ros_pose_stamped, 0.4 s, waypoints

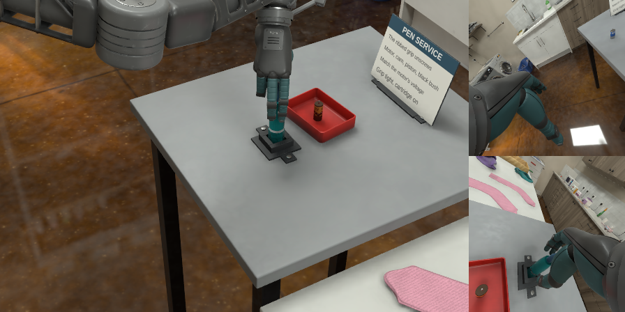R 443 -588 97, -4 -2 -100, -77 -64 4, 59, tips 13 11 124, 24 86 125, 6 84 125, -10 40 61. L 382 -77 137, 0 0 -100, -100 0 0, 96, tips 15 12 123, 21 -106 124, 4 -106 125, -13 -107 122. Camera -370 -1308 916, 53 54 -66, 71 -70 -1
right_pose: {position: {x: 0.4433, y: -0.5877, z: 0.0971}, orientation: {x: 0.905, y: -0.424, z: -0.013, w: 0.017}}
right_gripper: {position: 0.0586}
right_thumb: {thumb_x: 0.0131, thumb_y: 0.0114, thumb_z: 0.1240}
right_index: {index_x: 0.0241, index_y: 0.0860, index_z: 0.1246}
right_middle: {middle_x: 0.0063, middle_y: 0.0842, middle_z: 0.1247}
right_ring: {ring_x: -0.0101, ring_y: 0.0404, ring_z: 0.0612}
left_pose: {position: {x: 0.3816, y: -0.0772, z: 0.1373}, orientation: {x: 0.707, y: -0.707, z: 0.000, w: 0.000}}
left_gripper: {position: 0.0960}
left_thumb: {thumb_x: 0.0150, thumb_y: 0.0120, thumb_z: 0.1231}
left_index: {index_x: 0.0211, index_y: -0.1056, index_z: 0.1242}
left_middle: {middle_x: 0.0040, middle_y: -0.1062, middle_z: 0.1253}
left_ring: {ring_x: -0.0126, ring_y: -0.1069, ring_z: 0.1215}

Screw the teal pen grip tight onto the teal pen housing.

right_pose: {position: {x: 0.4411, y: -0.5876, z: 0.1574}, orientation: {x: 0.993, y: -0.118, z: -0.006, w: 0.020}}
right_gripper: {position: 0.0606}
right_thumb: {thumb_x: 0.0151, thumb_y: 0.0088, thumb_z: 0.1241}
right_index: {index_x: 0.0236, index_y: 0.0850, index_z: 0.1250}
right_middle: {middle_x: 0.0062, middle_y: 0.0847, middle_z: 0.1245}
right_ring: {ring_x: -0.0101, ring_y: 0.0404, ring_z: 0.0652}
left_pose: {position: {x: 0.3812, y: -0.0773, z: 0.1371}, orientation: {x: 0.707, y: -0.707, z: 0.000, w: 0.000}}
